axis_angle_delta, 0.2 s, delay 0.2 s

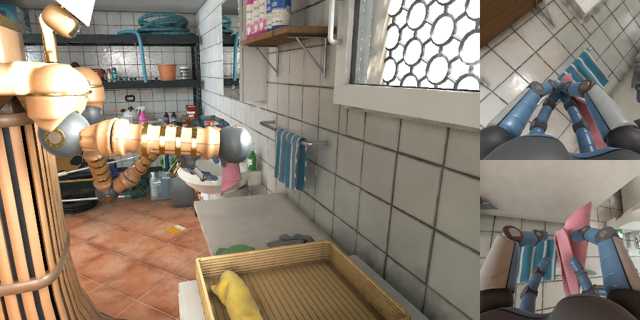R 565 94 220, 77 17 -61, 27 78 56, 70, tips 0 -45 179, 45 0 179, 0 45 179, -45 0 179. L 639 174 376, 83 -53 18, -54 -84 0, 1, tips 0 12 178, 8 1 178, 0 -9 176, -12 -3 178. Base. Camera 253 -1242 611, 29 92 -25, 95 -30 -1

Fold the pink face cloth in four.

right position: 0.1 0.9 -0.1; rotation: -0.83 -0.25 -0.50 4.6; gripper: 5.9; thumb: 0.0 0.6 0.0; index: -0.5 0.0 0.0; middle: 0.0 -0.5 0.0; ring: 0.7 0.0 0.0
left position: 0.0 0.0 0.0; gripper: 0.0; thumb: 0.0 -1.7 -1.1; index: -2.4 -0.1 -1.7; middle: 0.0 2.2 -1.5; ring: 2.5 0.3 -1.7
base: 0.0 0.0 0.0
